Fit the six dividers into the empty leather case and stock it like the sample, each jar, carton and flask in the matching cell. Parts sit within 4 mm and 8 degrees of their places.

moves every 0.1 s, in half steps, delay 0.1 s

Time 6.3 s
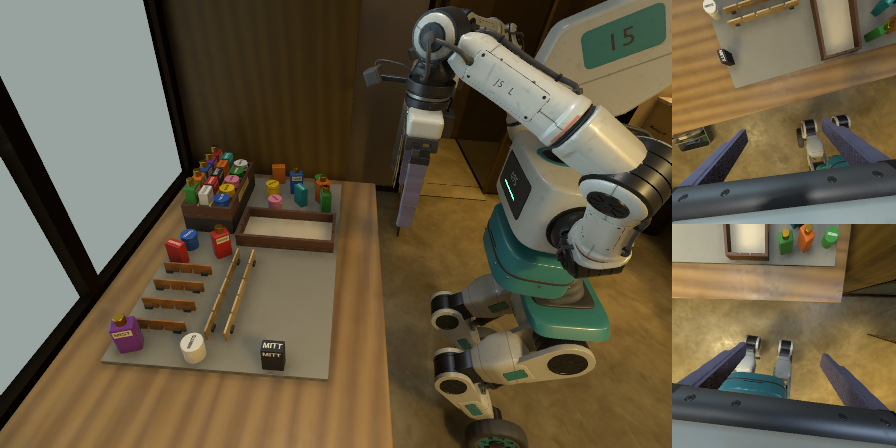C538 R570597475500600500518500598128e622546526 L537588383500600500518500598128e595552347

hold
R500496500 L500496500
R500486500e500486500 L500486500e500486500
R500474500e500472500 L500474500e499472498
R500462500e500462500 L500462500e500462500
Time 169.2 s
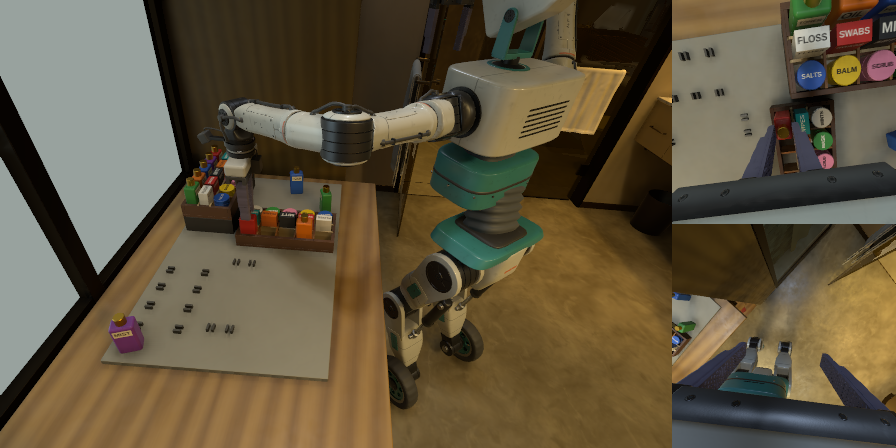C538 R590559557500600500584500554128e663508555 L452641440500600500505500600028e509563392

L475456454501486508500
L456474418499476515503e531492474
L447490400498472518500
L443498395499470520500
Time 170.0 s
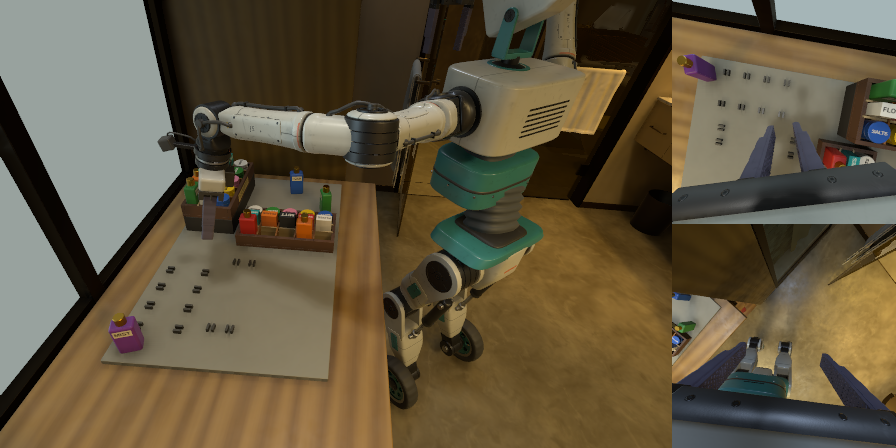C538 R590559557500600500584500554128e663507555 L432633404477597493468499595031e518559385

L444500392490470519500
L444500392490470519500
L446500392490470519500
L446500392487470517500
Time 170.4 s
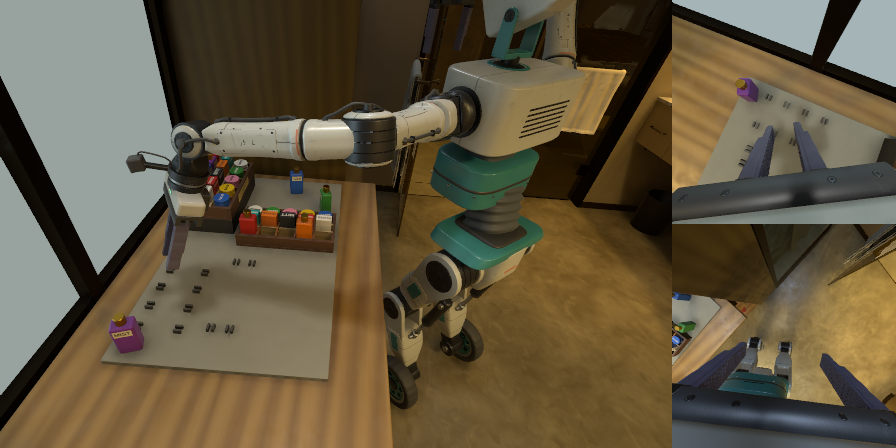C538 R590559557500600500584500554128e663507555 L421633383468593482450499587034e517560386

L448502396486470515500
L454502406488474515503
L469510437491482510500
L483516470493490505500
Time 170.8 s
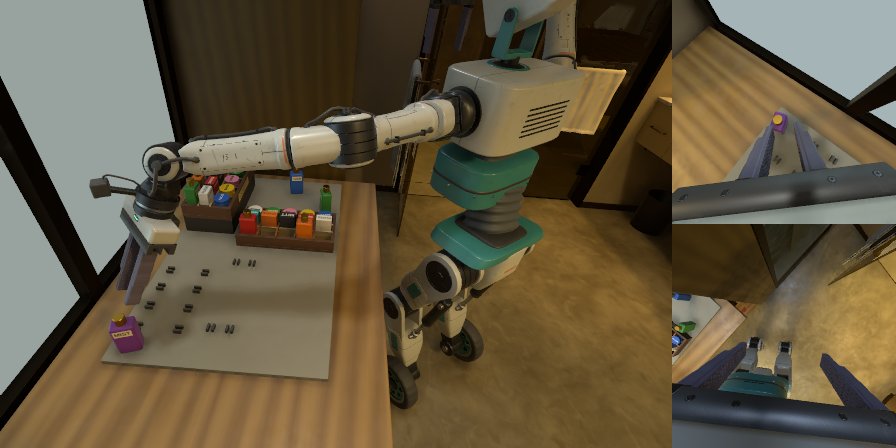C538 R590559557500600500584500554128e663507555 L411634360464587467432499574034e509564392

L490512491
hold
hold
L501500502
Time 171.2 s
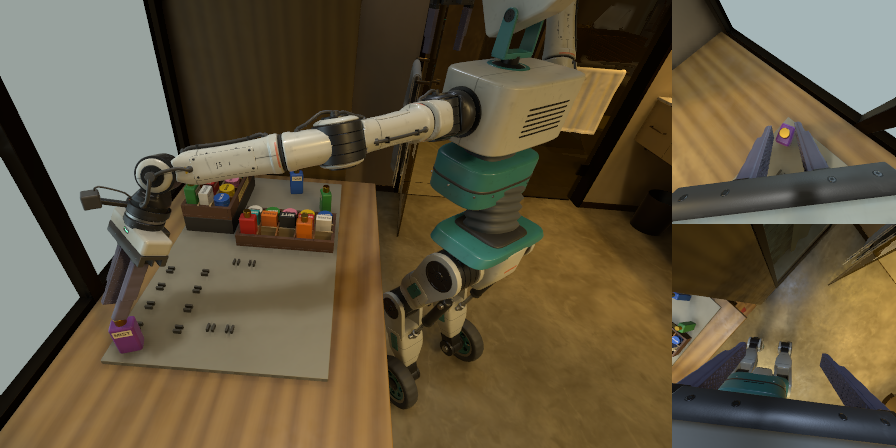C538 R590559557500600500584500554128e663507555 L408636356463585463429500571037e506567395

hold
hold
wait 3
L501502502
hold
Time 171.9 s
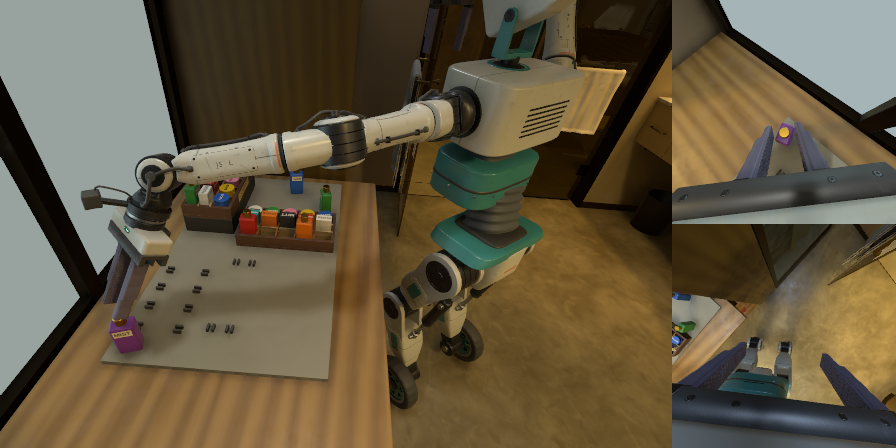C538 R590559557500600500584500554128e663507555 L408636356463585463429500571037e506566394

hold
hold
L501514497
L503528497
L499532498
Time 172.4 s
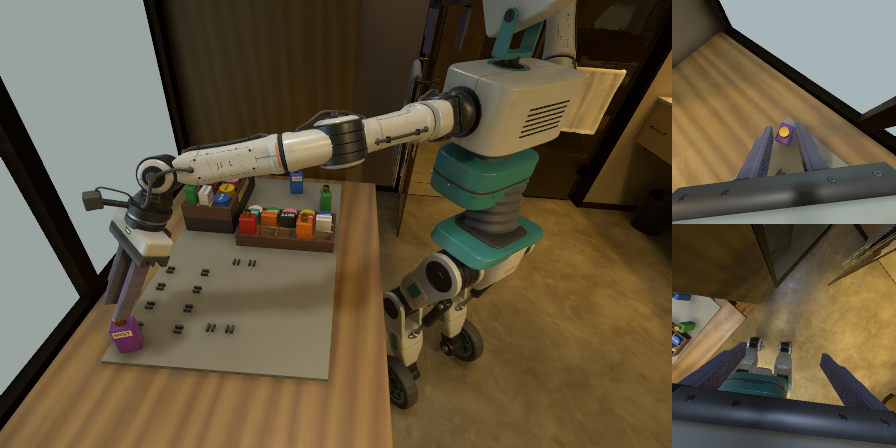C538 R590559557500600500584500554128e663507555 L409638356463585463429500571037e506567395

L500524500
L500512500
hold
hold
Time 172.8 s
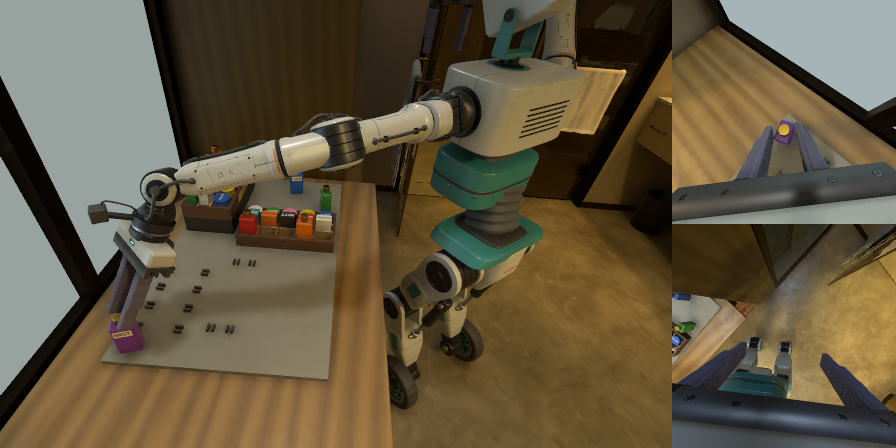C538 R590559557500600500584500554128e663507555 L409642355463585463429500571037e505568395

L500500500501500502478
hold
L502500499
hold
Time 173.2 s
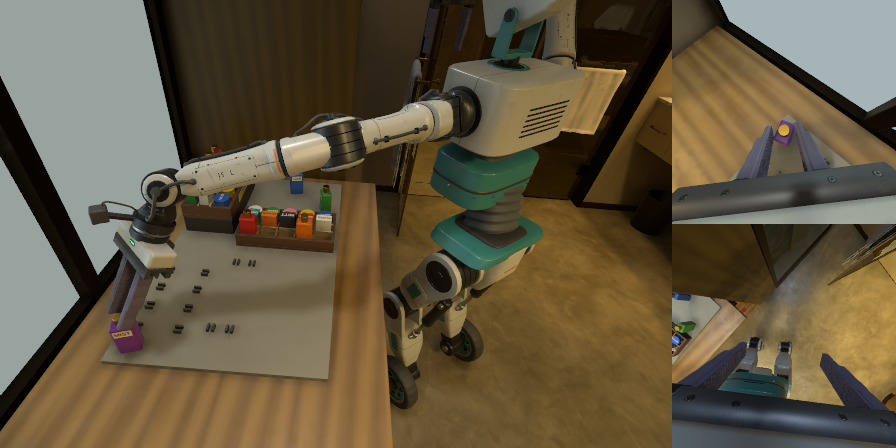C538 R590559557500600500584500554128e663507555 L409642355462585463429499571030e506568395

hold
hold
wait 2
L503478509499510498500
L510454522499524498500
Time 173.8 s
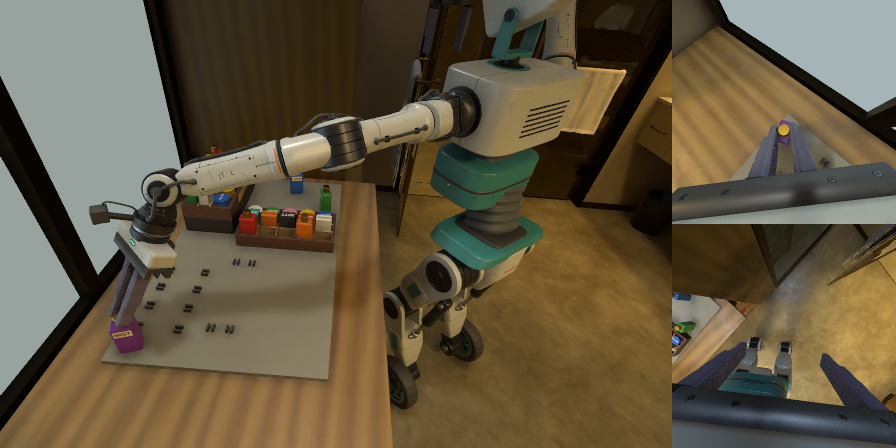C538 R590559557500600500584500554128e663507555 L409642356462585464430499571019e506568395

L518452538500544500500e561478446
L524466555501560502500e573482442
L527478563501566502500
L529480564500568500500
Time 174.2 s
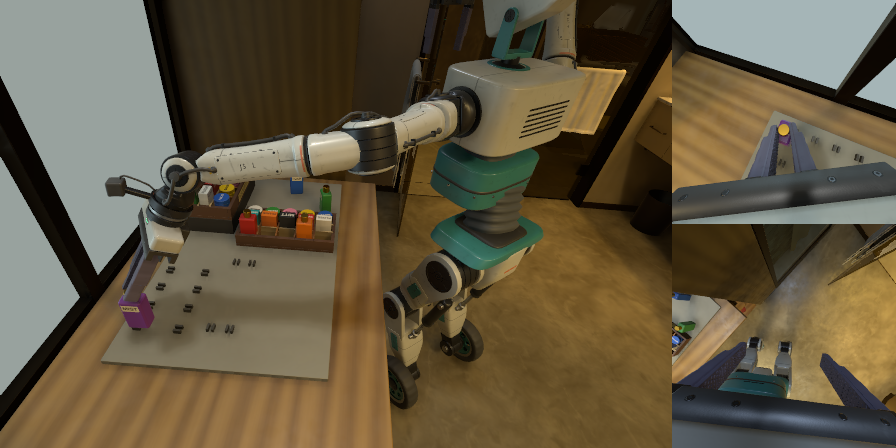C538 R590559557500600500584500554128e663508555 L414633367450585482466500594019e521562382

L530482566502570499500
L532482565502570499500
L532482565500568500500
L534484564500568500500
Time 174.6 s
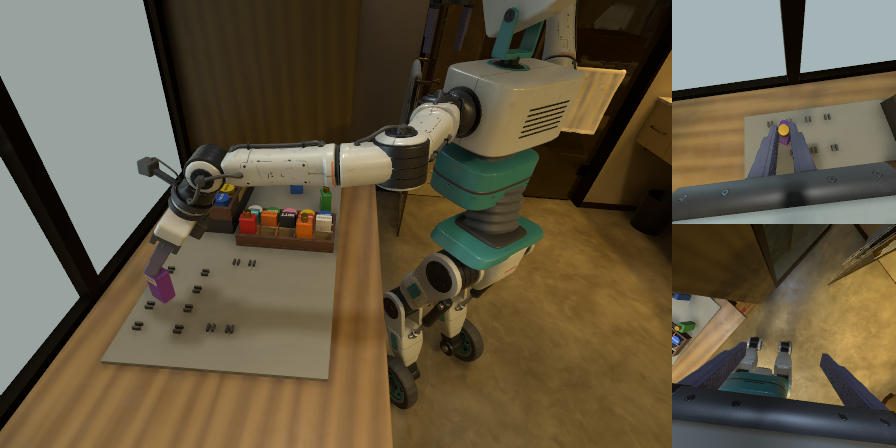C538 R590559557500600500584500554128e663507555 L420629379447585506511500599019e530565377

L536484564500568500500
L538482563500568500500
L538482563499570498500
L538482563500570500500
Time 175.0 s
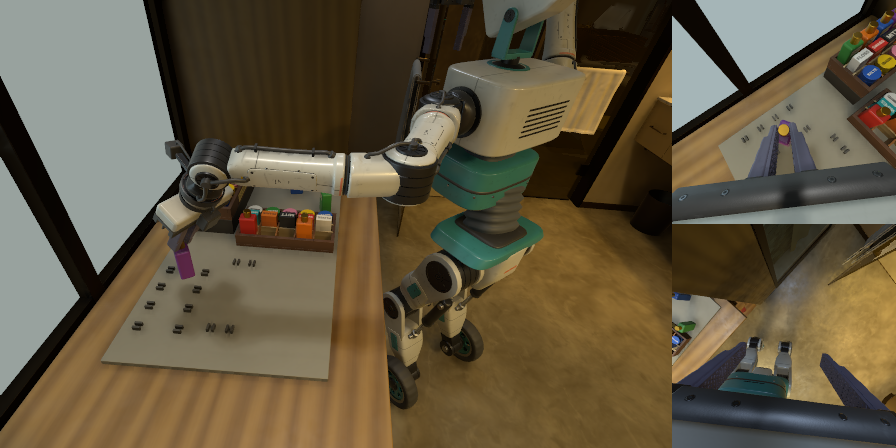C538 R590559557500600500584500554128e663507555 L428625393457585531559500581019e533570375

L539482560500568500500
L540482558500568500500
L542482557500568500500
L542482557500568500500
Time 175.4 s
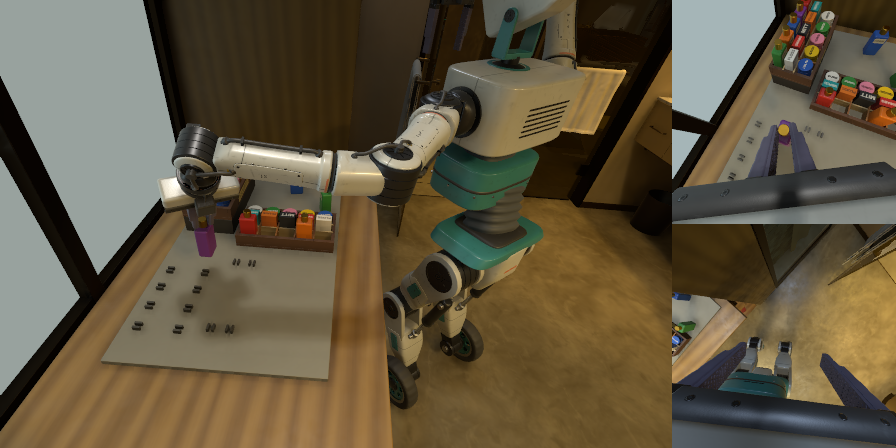C538 R590559557500600500584500554128e663507555 L437621406479585548592500540019e527572378

L543482555500568500500
L543482555500568500500
L542482553500568500500
L542482551500568500500
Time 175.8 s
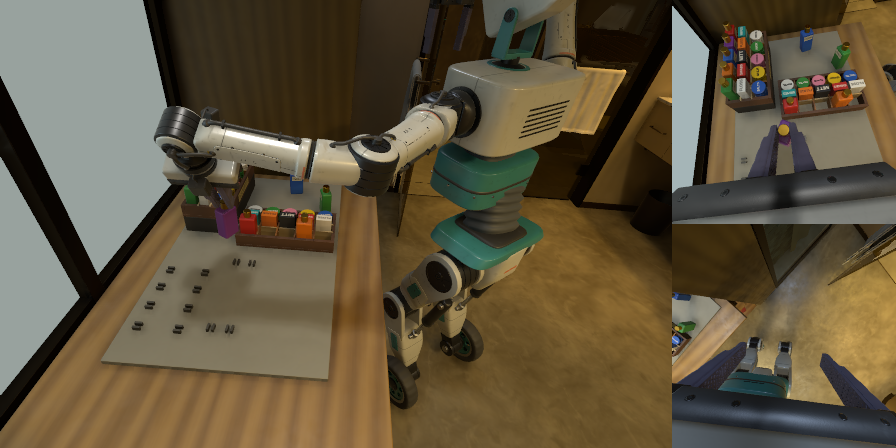C538 R590559557500600500584500554128e663507555 L447617419505585553599501489019e518571383

L541484549500566500500
L543484548500566500500e461486533
L542484546500568500500e465476534
L540488547500568500500e470482534
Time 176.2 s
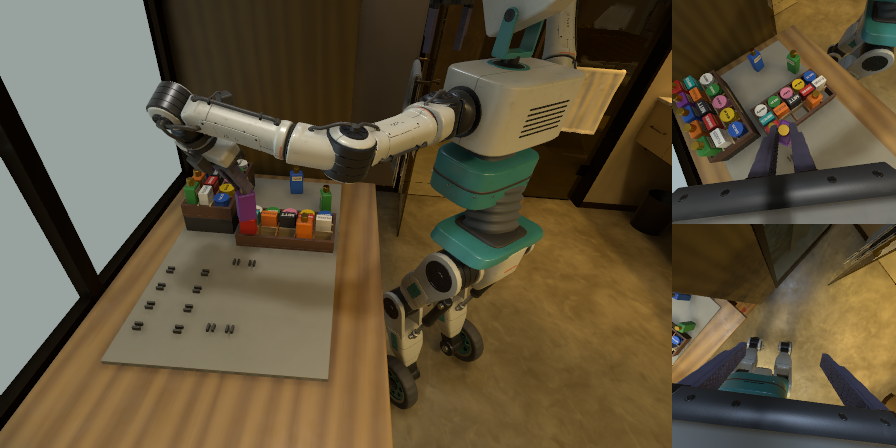C538 R590559557500600500584500554128e663507555 L457613430533585540577500436019e508568392

L538506546500566500500e472490534
L534528541500560500500e475488530
L522558526502538499500
L510578509502516499500
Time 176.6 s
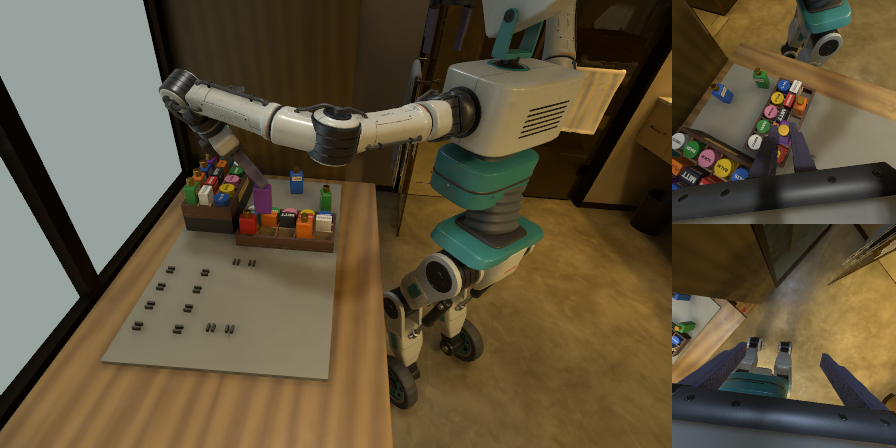C538 R590559557500600500584500554128e663508555 L464619439547585523543500410019e503566398

L501570502500504500500
L498550501
L499526498
hold
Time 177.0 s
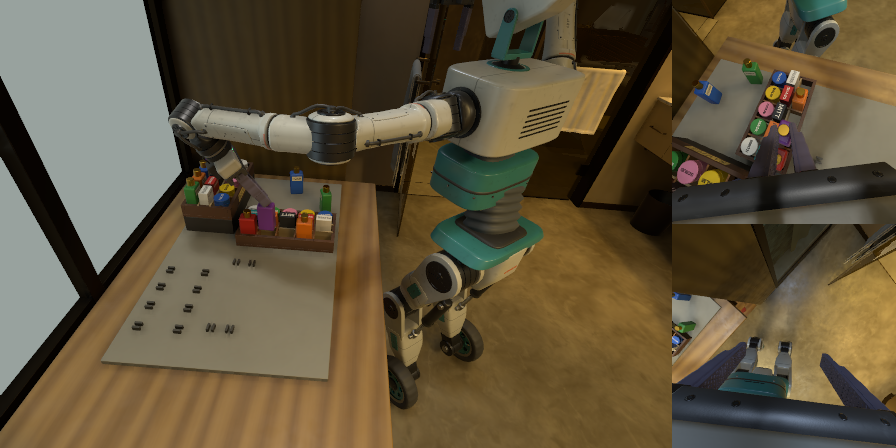C538 R590559557500600500584500554128e663508555 L464630439548585522541500409019e502566399

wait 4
L500498500
hold
L498498501
hold
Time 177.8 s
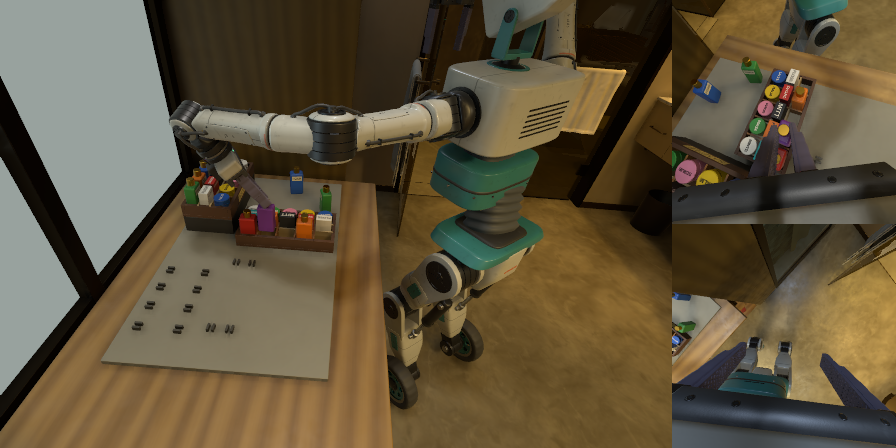C538 R590559557500600500584500554128e663508555 L464630439548585522542500409019e503566399

hold
hold
L500504500500498500500
L500508500502496499500
L500512500
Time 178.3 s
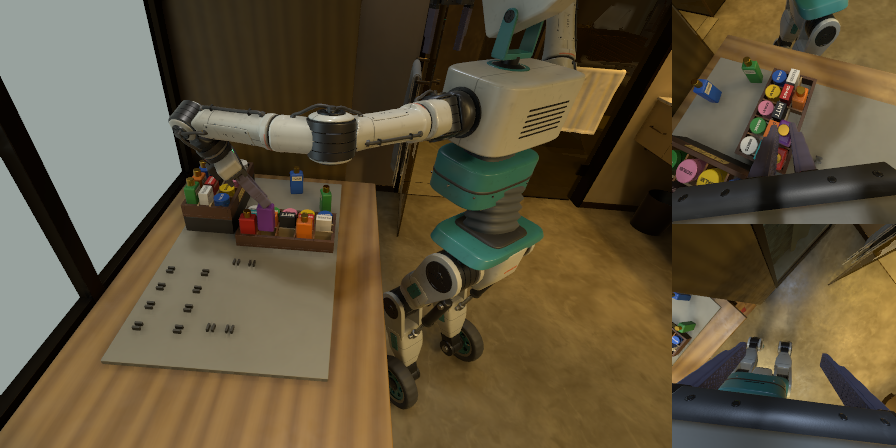C538 R590559557500600500584500554128e663508555 L464631439548585523542500409019e503566399

L500516500
L500520500
L500524500
L500528500
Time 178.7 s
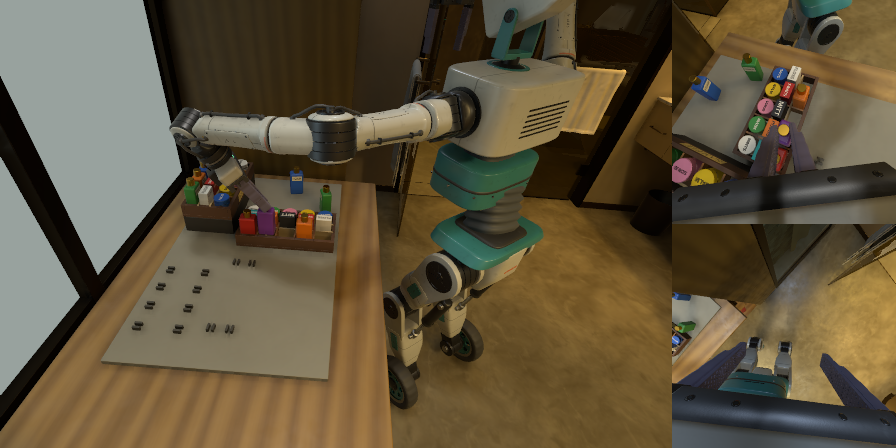C538 R590559557500600500584500554128e663508555 L464634439548585524543501410019e502566399

L500526500
L500520500
L498512501
L498506501
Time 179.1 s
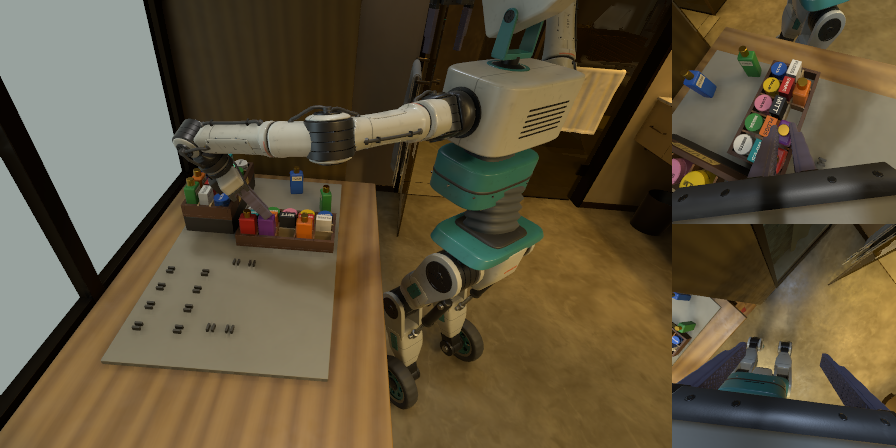C538 R590559557500600500584500554128e663508555 L464640439548585524543501410019e502567400

hold
hold
L501502497500500500510
L501502497500500500509
hold
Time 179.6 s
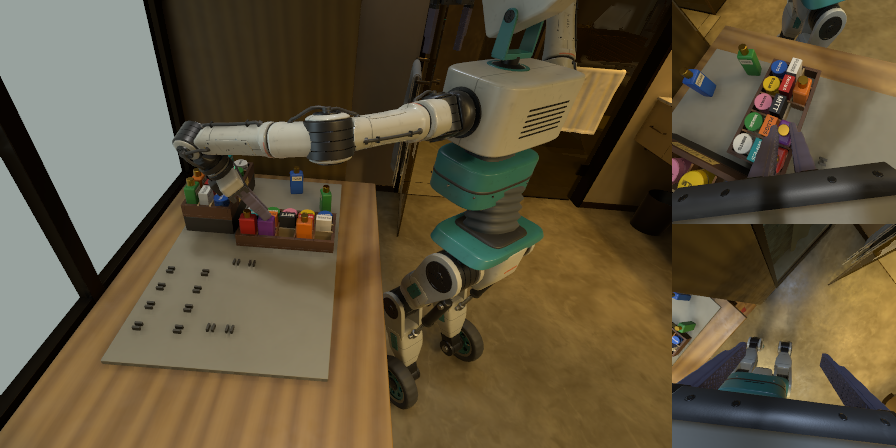C538 R590559557500600500584500554128e663508555 L464640439547585524543501410019e502567400

hold
hold
hold
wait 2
L500472506498498501500
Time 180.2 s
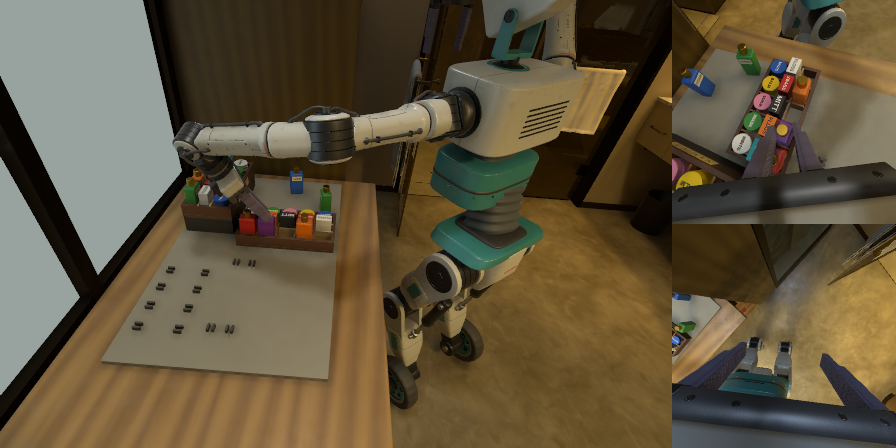C538 R590559557500600500584500554128e663508555 L464641439548585524543501410028e502567400

L503448520497496503500
L511458555495488510500
L520480593493480515503
L523494611489476517500
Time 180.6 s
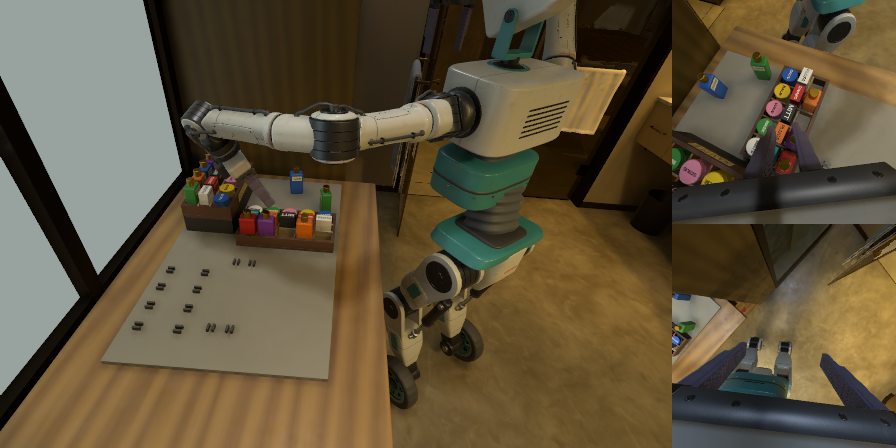C538 R590559557500600500584500554128e663508555 L467633451539589524551500414028e504564397

L525502616487474517505
L525506616487474517500
L524506615487474517506
L524506615486474515500
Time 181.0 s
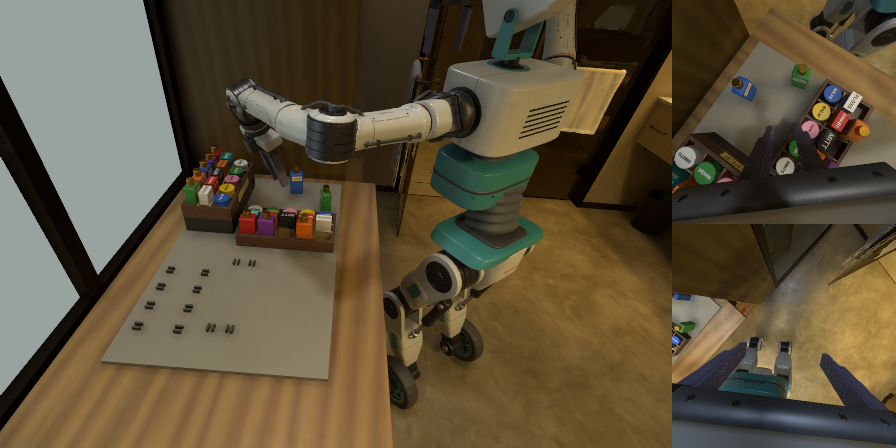C538 R590559557500600500584500554128e663508555 L472633476522596520566500425035e500567401

L525506612486474515500
L524504608486474514500
L523506598485476512500e457540594
L516512569490484508500e473524573
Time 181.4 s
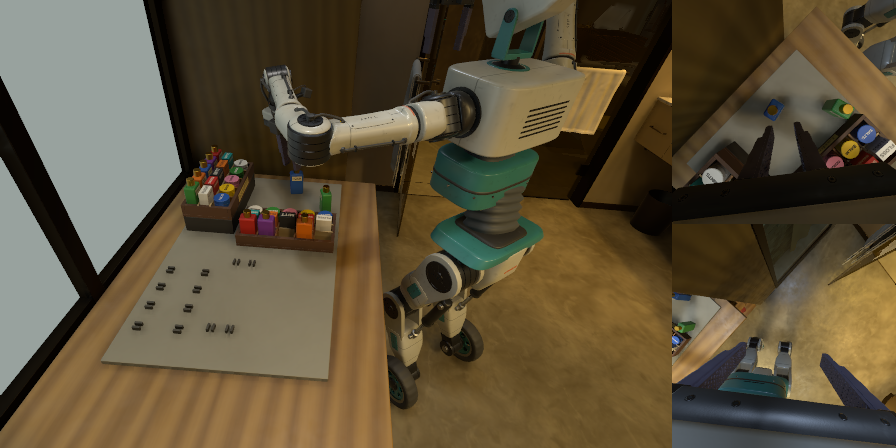C538 R590559557500600500584500554128e663508555 L477634497510599513578500437035e493575414

L508516535496492506500e489516536
L503514509e497508514
L501506502500498500500
hold
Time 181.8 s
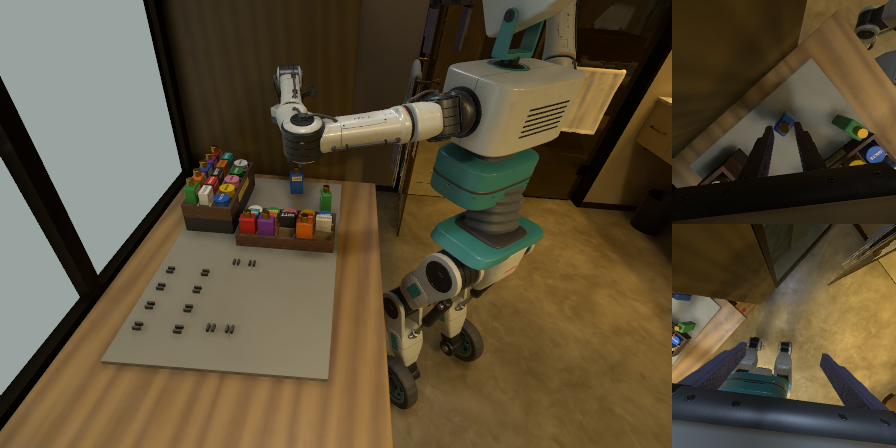C538 R590559557500600500584500554128e663507555 L479637504506599509581501442035e489579425

hold
L499516498
L499530498
L499530498
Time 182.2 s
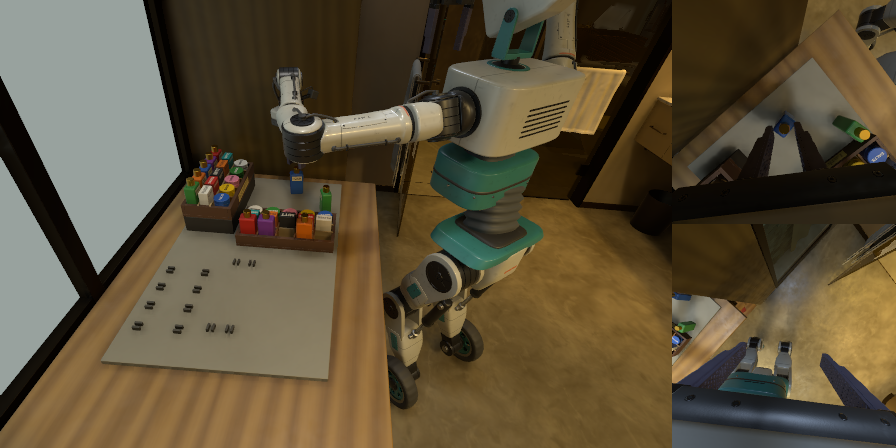C538 R590559557500600500584500554128e663508555 L479639504506599509581500442035e489580425

L499524498
L500514500
hold
hold
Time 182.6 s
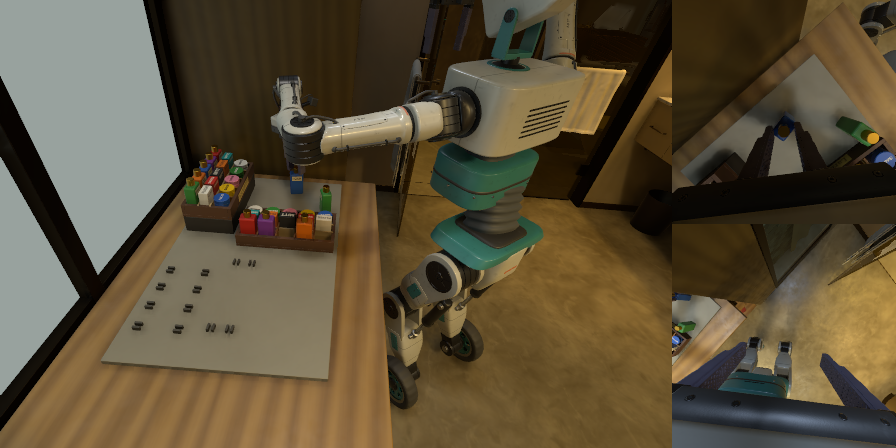C538 R590559557500600500584500554128e663508555 L479644504506599509581500442035e489580424

L500500500501502497480
hold
L500500500500500500500
hold
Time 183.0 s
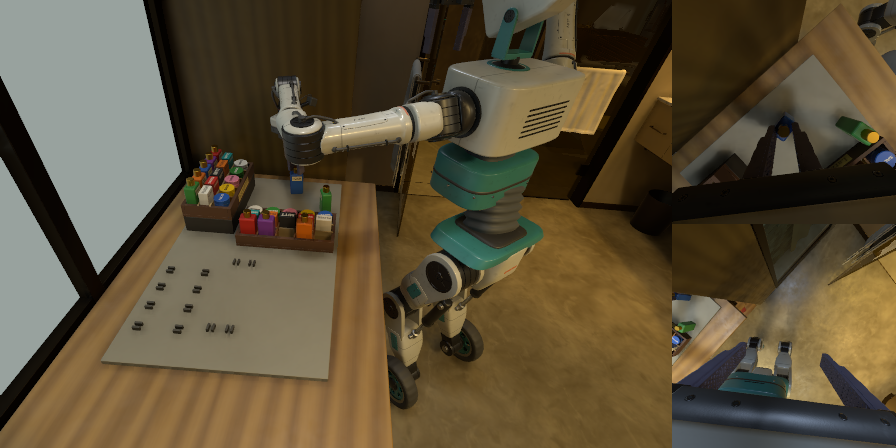C538 R590559557500600500584500554128e663508555 L479644504507599510581500441019e489580424

hold
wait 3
L501472496500494500500
L500446487500484500500
L498444471500464500500
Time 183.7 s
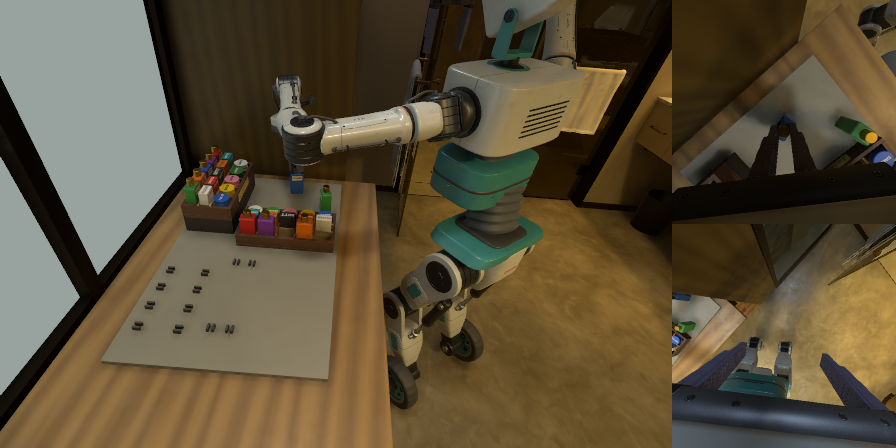C538 R590559557500600500584500554128e663508555 L479640504506599510583500444019e489579423

L498456458500444500500
L497468450500436500500
L499478449499434498500
L499484449499432498500
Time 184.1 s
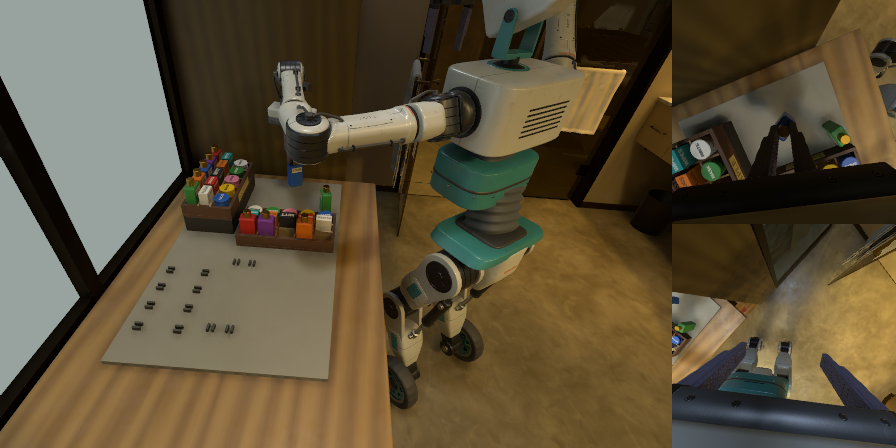C538 R590559557500600500584500554128e663508555 L478631496502599512597501477019e492575415

L496484448500432500500
L498482448500434500500
L498482448499434498500
L498482448499434498500
